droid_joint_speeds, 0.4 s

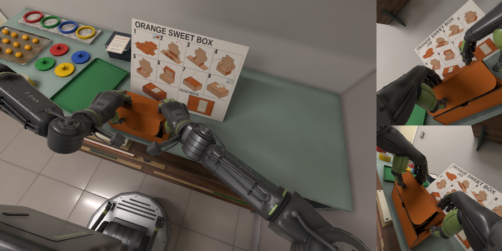R joints 112 64 -118 128 53 -25 57, 453 -121 984, 20 34 -92, 77 53 36, 52, tips 15 13 125, 21 80 126, 4 80 125, -13 81 121, -28 82 109. L joints 98 20 -96 130 40 -101 107, 435 11 999, 35 -1 -94, -94 0 -35, 42, tips 15 -18 124, 21 -75 125, 4 -76 125, -13 -74 122, -27 -75 109. Torso joints 381. Base. Camera 184 -249 1510, 46 7 -89, 28 -96 6

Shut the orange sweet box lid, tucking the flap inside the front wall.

[-0.01, -0.01, 0.00, -0.01, -0.01, 0.01, 0.00, 0.46, 0.000, 0.000, 0.000, 0.001, 0.005, -0.002, 0.000, 0.000, 0.000, 0.000, 0.000, 0.000, 0.000, 0.000, 0.000, -0.01, 0.00, -0.01, -0.04, -0.01, 0.03, -0.02, 0.74, 0.001, -0.004, 0.000, 0.000, 0.007, 0.001, 0.000, 0.005, 0.000, 0.000, 0.000, -0.002, 0.000, 0.011, 0.000, 0.000, 0.000, 0.000, 0.000]
